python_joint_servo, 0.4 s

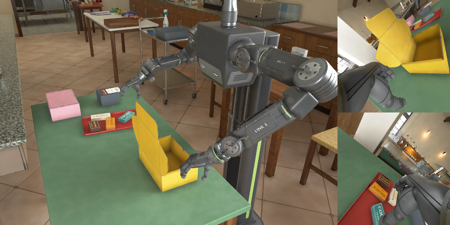R joints -30 53 10 131 20 -55 43, 403 -351 161, 18 -2 -98, 98 -13 18, 71, tips 12 -2 104, 17 81 105, 3 81 105, -11 81 102, -23 82 89. L joints 1 99 -50 122 52 1 16, 350 339 143, 11 -8 -99, -79 60 -14, 52, tips 13 -7 105, 18 -72 105, 3 -72 105, -11 -72 102, -23 -75 92. Torso joints 813. Base. Camera 714 1041 796, -32 -83 -46, -93 36 0
right.servo_j([-0.532, 0.920, 0.170, 2.287, 0.345, -0.959, 0.754])
right.gripper.move(0.071)
right.move_thumb(0.012, -0.002, 0.104)
right.move_index(0.017, 0.081, 0.105)
right.move_middle(0.003, 0.081, 0.105)
right.move_ring(-0.011, 0.081, 0.102)
right.move_little(-0.023, 0.082, 0.089)
left.servo_j([0.013, 1.734, -0.868, 2.130, 0.908, 0.015, 0.275])
left.gripper.move(0.052)
left.move_thumb(0.013, -0.007, 0.105)
left.move_index(0.018, -0.072, 0.105)
left.move_middle(0.003, -0.072, 0.105)
left.move_ring(-0.011, -0.072, 0.102)
left.move_little(-0.023, -0.075, 0.092)
torso.move(0.813)
base.move(0.000, 0.000, 0.000)

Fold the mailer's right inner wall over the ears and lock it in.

right.servo_j([-0.531, 0.920, 0.170, 2.286, 0.345, -0.960, 0.754])
right.move_middle(0.003, 0.080, 0.105)
left.servo_j([0.011, 1.734, -0.866, 2.129, 0.908, 0.015, 0.275])
left.move_thumb(0.013, -0.007, 0.104)
left.move_middle(0.003, -0.071, 0.105)
base.move(0.004, -0.004, -0.012)
